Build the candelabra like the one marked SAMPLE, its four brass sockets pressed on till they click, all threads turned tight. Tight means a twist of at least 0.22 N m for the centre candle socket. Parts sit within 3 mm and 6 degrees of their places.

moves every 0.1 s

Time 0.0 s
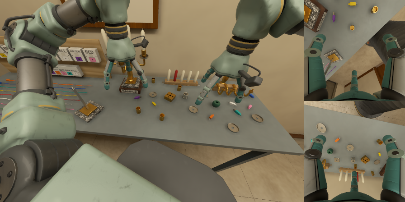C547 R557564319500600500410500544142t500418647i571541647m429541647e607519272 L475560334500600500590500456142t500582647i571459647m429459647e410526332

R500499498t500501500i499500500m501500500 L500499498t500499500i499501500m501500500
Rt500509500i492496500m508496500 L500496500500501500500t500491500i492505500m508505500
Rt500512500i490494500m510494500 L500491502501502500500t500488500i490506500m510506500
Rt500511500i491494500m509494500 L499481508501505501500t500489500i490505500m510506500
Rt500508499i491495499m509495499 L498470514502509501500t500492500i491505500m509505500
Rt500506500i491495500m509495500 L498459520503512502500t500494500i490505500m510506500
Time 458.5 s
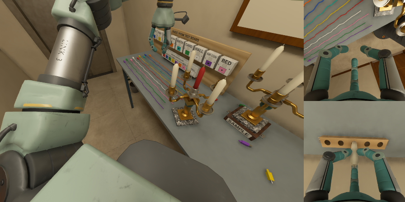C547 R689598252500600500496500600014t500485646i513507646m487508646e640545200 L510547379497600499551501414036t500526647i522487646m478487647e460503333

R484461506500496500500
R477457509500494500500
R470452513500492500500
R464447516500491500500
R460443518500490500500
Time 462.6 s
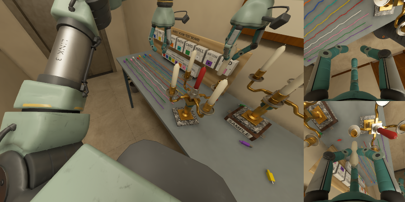C547 R572540344500600500412500547014t500485646i513507646m487507646e584504278 L510547379497600499551501414036t500526647i522487646m478487647e461503332

hold
R502500496
hold
hold
hold
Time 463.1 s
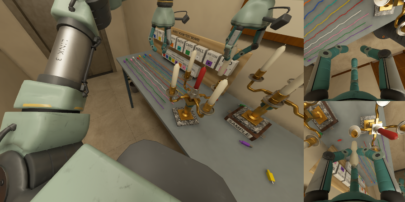C547 R572541344500600500412500547014t500485646i513507646m487507646e585504278 L510547379497600499551501414036t500526647i522487646m478487647e461503332

hold
R500500494
R500501490
R500502482
R501503477501500500500e526506490
R501505477m515489490
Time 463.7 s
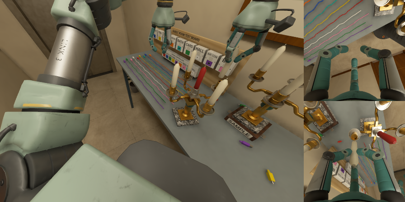C547 R573541340500600500412500547014t500485646i513507646m487507646e591504275 L510547379497600499551501414036t500526647i522487646m478487647e461503332

R501507481
R500508488
R499508493
R499507497
R499505498
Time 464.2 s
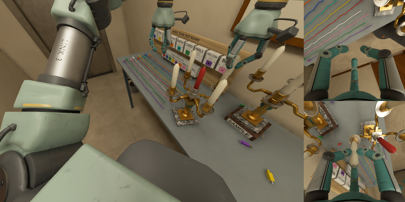C547 R573545336500600501412500547014t500484646i513507645m487507646e597507272 L510547379497600499551501414036t500526647i522487646m478487647e461503332

R500503498
hold
hold
hold
R500502498
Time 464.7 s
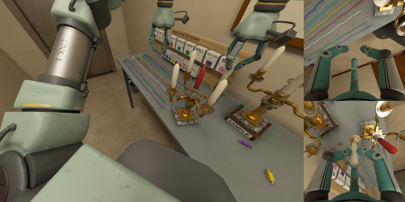C547 R573546336500600501412500547014t500484646i513507645m487507646e598508272 L510547379497600499551501414036t500526647i522487646m478487647e461503332

R500505498
R500508498
R500510498
R500510498
R500508499
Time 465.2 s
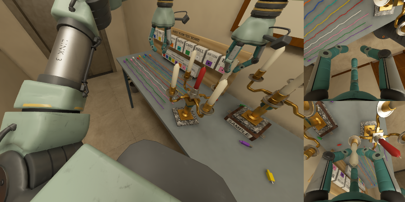C547 R573549335500600501412500547014t500484646i513507645m487507645e599510273 L510547379497600499551501414036t500526647i522487646m478487647e461503333

R500505499
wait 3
Rt500511495i488492493m511492494
Rt500504498i496497498m504497498
Rt500499500i501500500m499500500
Rt500498500i502501500m498501500
Rt500497500i503502500m497502500
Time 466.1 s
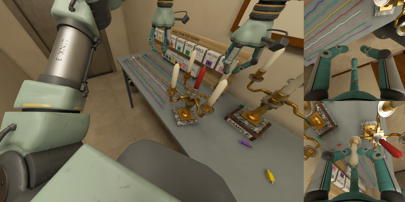C547 R573550336500600501412500547018t500482646i515507646m486508646e600510273 L510547379497600499551501414036t500526647i522487646m478487647e461503332

Rt500496500i503502500m497502500
Rt500493500i506504500m494504500
Rt500495501i505504501
hold
Rm498501501
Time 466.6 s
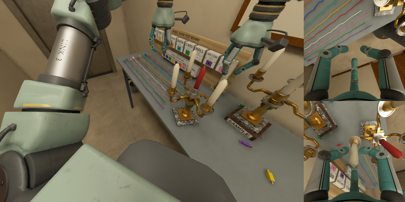C547 R573550336500600501412500547032t500475647i521512646m479512646e600511273 L510547379497600499551501414036t500526647i522487646m478487647e461503332

hold
R500498498
R500496498
R499488498
R499478497
R496465492
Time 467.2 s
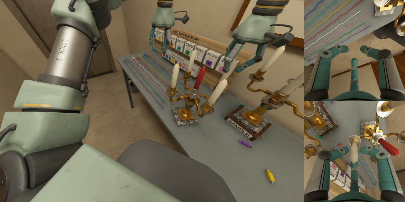C547 R573546335500600501412500547033t500475647i521512647m479512647e598509272 L510547379497600499551501414036t500526647i522487646m478487647e461503332

R493456485
R488455474
R484460465
R484471464i501500500
R487481470
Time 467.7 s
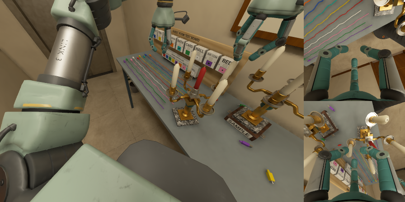C547 R568531325500600501412500547033t500475647i521512647m479512647e596498266 L510547379497600499551501414036t500526647i522487646m478487647e461503333

R492490481
R496495490
hold
hold
hold
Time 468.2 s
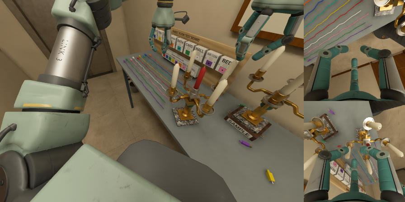C547 R566529322500600501412500547033t500475647i522512647m479512647e597497264 L510547379497600499551501414036t500526647i522487646m478487647e461503332

hold
hold
hold
hold
hold
